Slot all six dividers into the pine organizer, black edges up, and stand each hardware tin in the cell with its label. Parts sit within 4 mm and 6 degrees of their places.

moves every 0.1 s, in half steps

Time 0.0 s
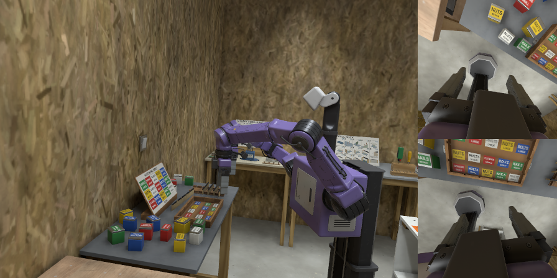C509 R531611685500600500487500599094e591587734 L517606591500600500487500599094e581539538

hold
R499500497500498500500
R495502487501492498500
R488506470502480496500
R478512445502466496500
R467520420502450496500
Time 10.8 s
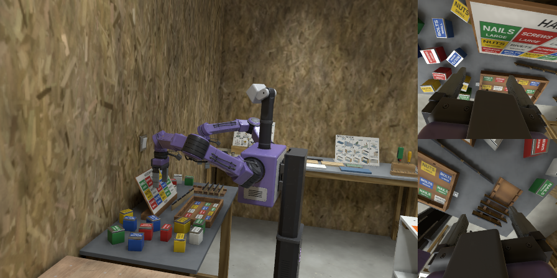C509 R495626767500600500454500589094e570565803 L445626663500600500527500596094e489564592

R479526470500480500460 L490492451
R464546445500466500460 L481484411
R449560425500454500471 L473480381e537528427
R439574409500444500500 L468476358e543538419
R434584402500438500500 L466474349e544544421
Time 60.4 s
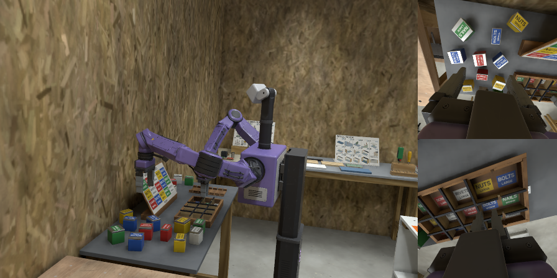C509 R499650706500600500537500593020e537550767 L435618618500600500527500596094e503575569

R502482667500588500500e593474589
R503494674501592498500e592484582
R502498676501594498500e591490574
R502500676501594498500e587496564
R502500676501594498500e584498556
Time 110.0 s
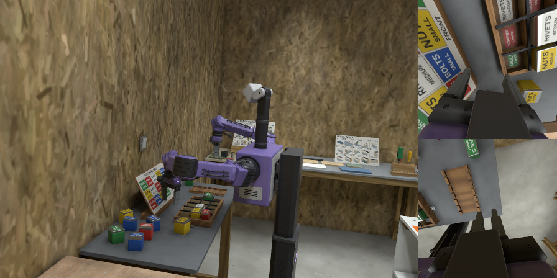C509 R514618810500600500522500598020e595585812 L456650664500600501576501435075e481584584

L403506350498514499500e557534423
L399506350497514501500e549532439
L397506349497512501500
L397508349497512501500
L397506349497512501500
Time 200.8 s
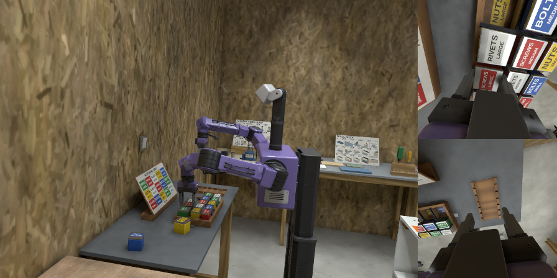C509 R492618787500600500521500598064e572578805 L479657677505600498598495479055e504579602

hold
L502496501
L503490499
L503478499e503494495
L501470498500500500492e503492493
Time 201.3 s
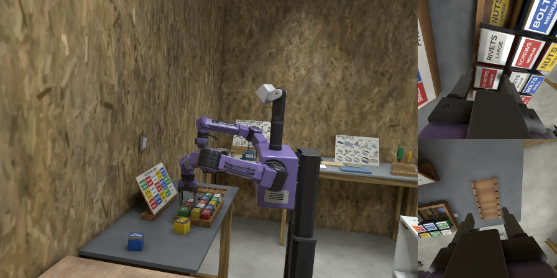C509 R492618787500600500521500598064e572578805 L479656677505600498598495479065e504578601

L500464500
L500460500
L500464491500492500500
L499474475500478500500
L496488447501458503500
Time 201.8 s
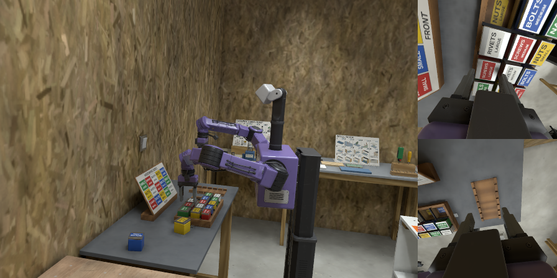C509 R492618787500600500521500598064e572578805 L479649676505600499598495483056e505575600

L495496418501434503500e527478431
R501498498 L494500393501416503518e537478409
L494500378499404502500e547478403
L492498372498398504500e554478402
L493500370498394504500e560480407
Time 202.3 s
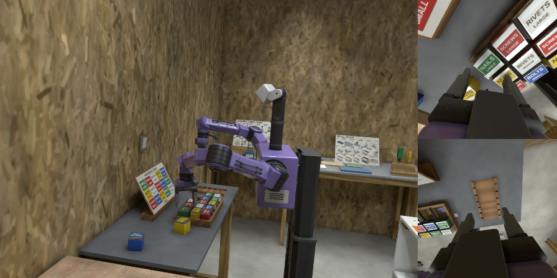C509 R492618787500600500521500598064e572578805 L478649654502600501591498542074e512570583

L493502370496394503500e562484412
L493506375496398503500e562488421
L495512391497414501500e552496438
L496520416497434501500e537504456
L497522445498456499500
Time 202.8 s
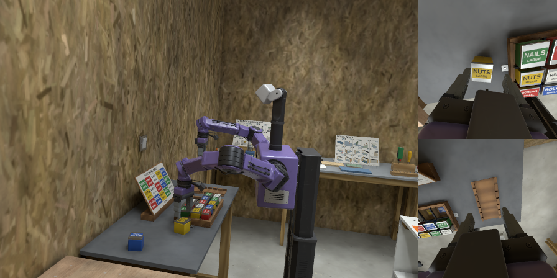C509 R492618787500600500521500598064e572578805 L477651632500600501551499586074e523569568

hold
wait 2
L501500498
hold
hold
L500524500
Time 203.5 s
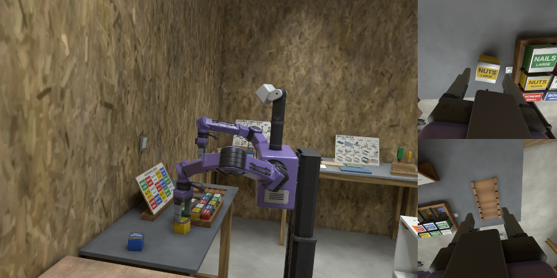C509 R492618787500600500521500598064e572578805 L477652630500600500545500589074e524569567

L500546500
L500550500
L501536498
L501520498
L500508500499500502471
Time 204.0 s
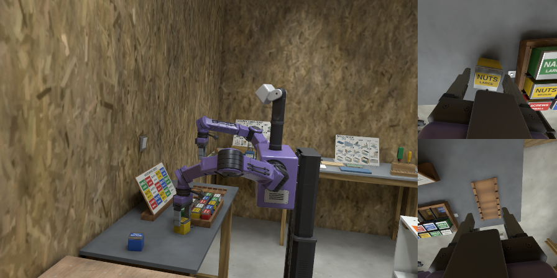C509 R492618787500600500521500598064e572578805 L476659630500600500545500589074e522571567

hold
hold
hold
L500496500
L500476500
L500448500e515486492
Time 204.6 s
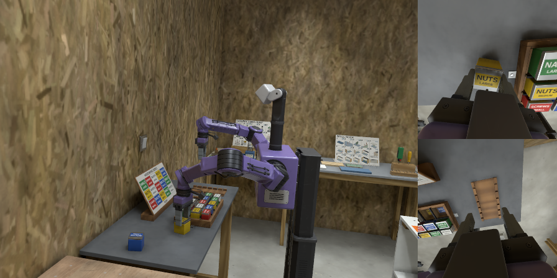C509 R492618787500600500521500598064e572578805 L476660630500600500545500589054e522571568

L500406504e524470492
L503376512500498500500e528456498
L507364537500496500500e518442518
L510370567500494500500e503434544
L513402606498490499500e482434575
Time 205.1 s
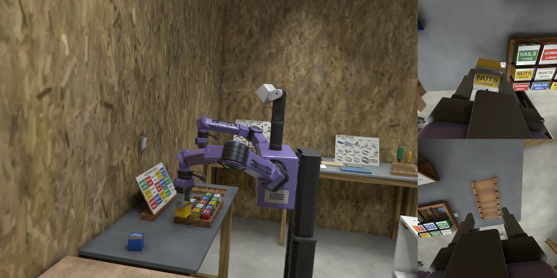C509 R492618787500600500521500598064e572578805 L477638634499600500543500590054e526563569

L516434638500488500500e465440601
L522466659500486500500e456450621
L522484668500486500500e455462631
L524496671503484499500e460472640
L524498671503484499500e467482644
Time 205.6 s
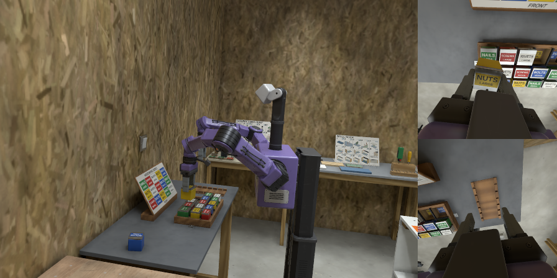C509 R492618787500600500521500598064e572578805 L481630663500600499535501594054e519553592

L524500673502484501500e474490647
L524502671502484501500e482502649
L524514669502486501500e487514649
L522530659502486501500e491528644
L517558630502488501500
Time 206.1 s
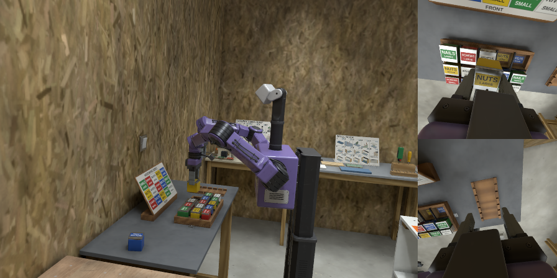C509 R492618787500600500521500598064e572578805 L485631695500600499525501597054e515553621

L512580595
L507584554
L504572524
L501548507
L500526500
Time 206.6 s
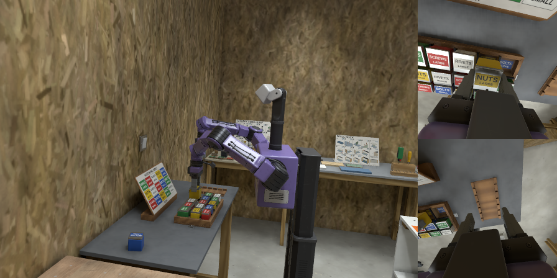C509 R492618787500600500521500598064e572578805 L487645708500600500522500598054e513561634

hold
L500504500
hold
hold
hold
L501504498
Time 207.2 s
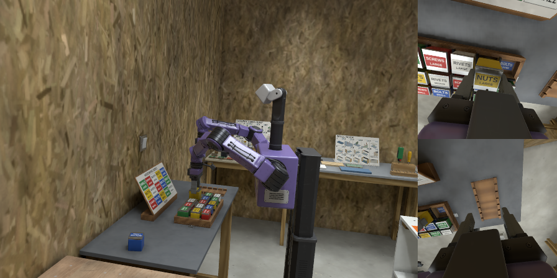C509 R492618787500600500521500598064e572578805 L487647708500600500522500598054e513561634

L500510500497498501500
L502522501e494516508
L501530503496498500500e493522514
L499536502497500501500
L496536503497500501508
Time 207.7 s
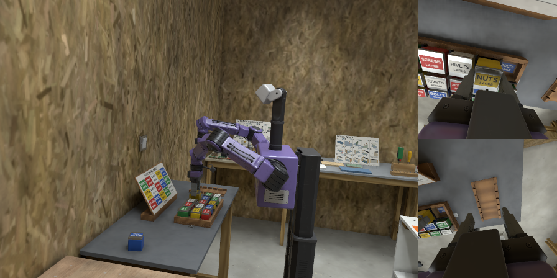C509 R492618787500600500521500598064e572578805 L487651708500600498521502598054e512564636

L497534501
L498530499
L500524500
L500516500
L500508500
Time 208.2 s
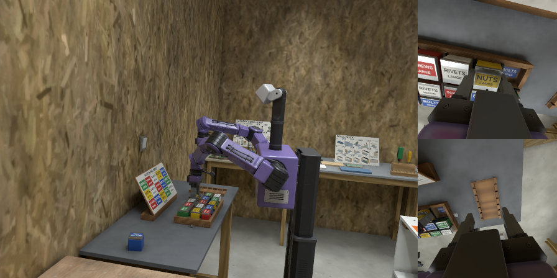C509 R492618787500600500521500598064e572578805 L486657708500600497521503598055e511567638

hold
hold
L501502498500500500510
hold
L501500498
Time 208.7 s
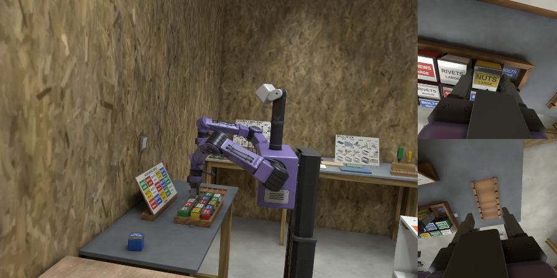C509 R492618788500600500521500598064e572578805 L487658709499600497521503598064e511567638

L499494497
L499484497
L499474497500500500492
L499466497
L501462498
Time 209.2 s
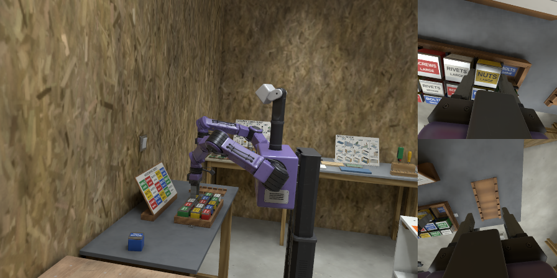C509 R492618787500600500521500598064e572578805 L486654708499600497521503598056e512565637

L500460496
L492470476e498484472
L479482448500498500500e492486452
L462496409500496500500e486486422
L446502377500494500519e486486400
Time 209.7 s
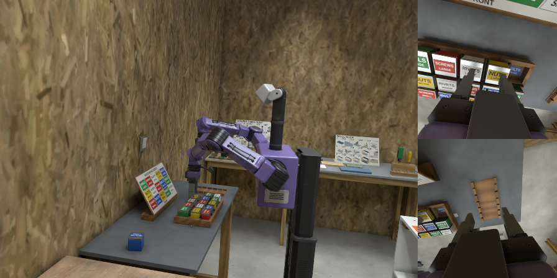C509 R492618788500600500521500598064e572578805 L483649700499600498520503598056e512562631

L437504353501492498500e489488384
L434504342501492498500e492494377
L434504337501492498500e500498376
L433504335500492500500e505504378
L434504333500492500500e511508384
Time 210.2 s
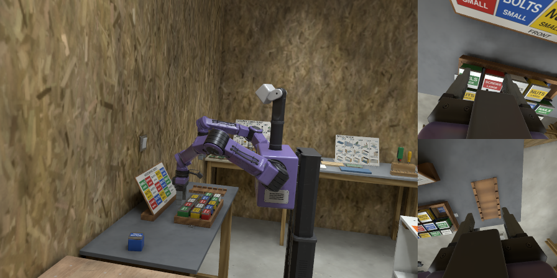C509 R492618787500600500521500598064e572578805 L470650669500600499515501599075e510560607

L434504333500490500500e515514390
L431504334500490500500e519518396
L431506334500490500500e521524406
L431506334500492500500e521528415
L433506335500492500500e521530424
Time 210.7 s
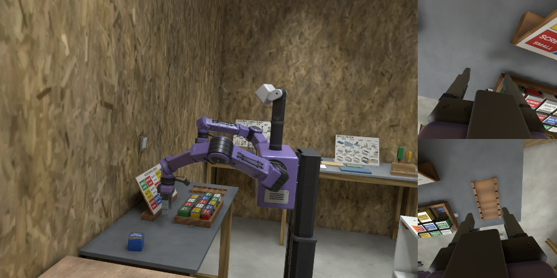C509 R492618787500600500521500598064e572578805 L456651637500600500508500600075e513564587

L433504335500492500500e519532432
L433504335500492500500e517534442
L432506332500492500500e512538452
L433506335500492500500e507540463
L435504340499492502500e497542474
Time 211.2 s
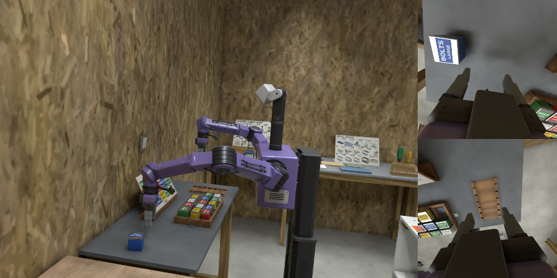C509 R492618787500600500521500598064e572578805 L442652605500600501503499600075e516571575

L438504351499492502500e494542484
L450504378499492502500
L462502409
L477500447
hold
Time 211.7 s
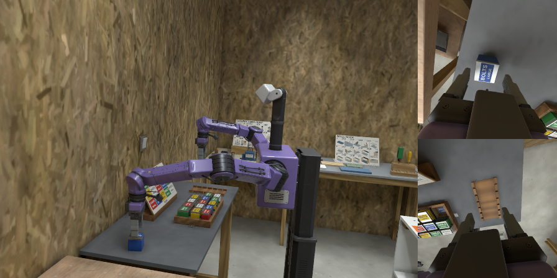C509 R492618787500600500521500598064e572578805 L434653584500600501499499600075e515578573

hold
hold
hold
L500524500
L502546501
L502550501
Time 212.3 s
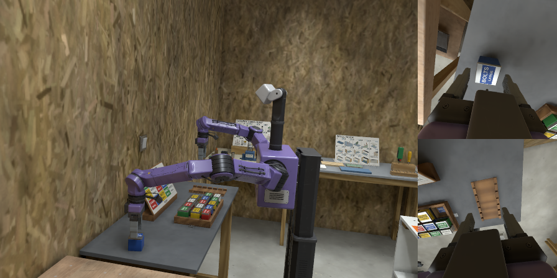C509 R492618787500600500521500598064e572578805 L434655584500600500499500600075e514579574

L500536500
L500520500
L500508500500500500471
hold
hold
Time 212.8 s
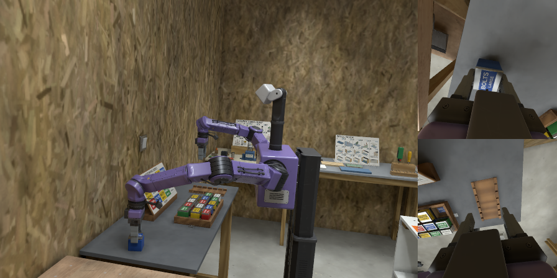C509 R492618787500600500521500598064e572578805 L434660584500600500499500600054e514581574

hold
L500496500
L500474500
L502444501
L502400505500502500500e516462494
L508366515500506500500e520450494
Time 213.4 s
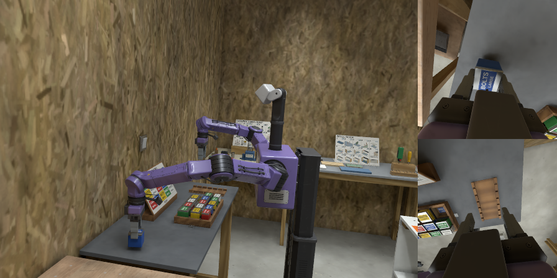C509 R492618787500600500521500598064e572578805 L434654584500600500499500600054e515578574

L517356544500518500500
L531368575500532500500
L545406615500546500500
L556442642498558499500e516456508
L565472660499564497500e507468514
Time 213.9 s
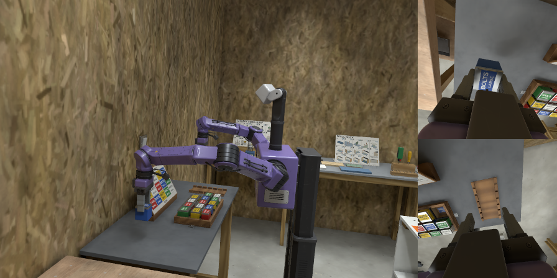C509 R492618787500600500521500598064e572578805 L439631599499600500520500598054e519567574

L569488666499568497500e499478521
L570494669501570498500e492480531
L569498671501570498500e485482540
L569498671500570500500e479484550
L569498671502570501500e473486560
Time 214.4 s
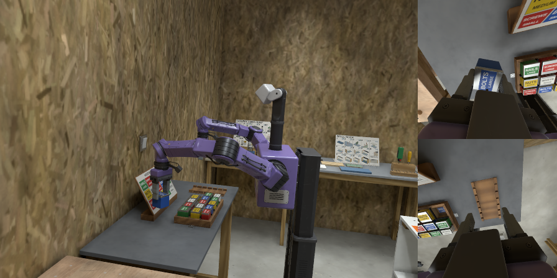C509 R492618787500600500521500598064e572578805 L453630631500600499562500579054e518563580

L569500671502570501500e472490568
L570500669501570498500e469492578
L570500669501570498500e467496588
L570498669501568498500e469500596
L570500669502568501500e470506603
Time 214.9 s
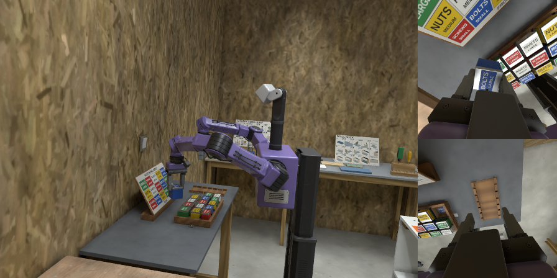C509 R492618787500600500521500598064e572578805 L466630664500600499591500542054e512561595

L570498669502568501500e475510612
L570500669502568501500e481514619
L569498671502568501500e487518629
L569500671502562501500e495524635
L568500668503556499500e505526638
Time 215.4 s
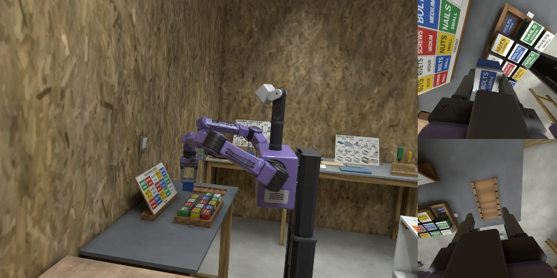C509 R492618787500600500521500598064e572578805 L478630693500600499600500502054e508564619

L564506653503540499500e515526631
L556518633502526501500e519532618
L542550598
L528582567
L514590536
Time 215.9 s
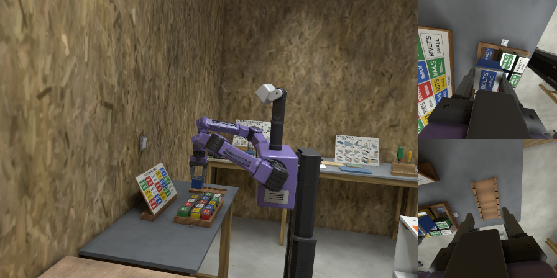C509 R492618788500600500521500598064e572578805 L490636721500600500598500479054e511570641

L506580516
L500552504
L500528500500500500500
hold
hold
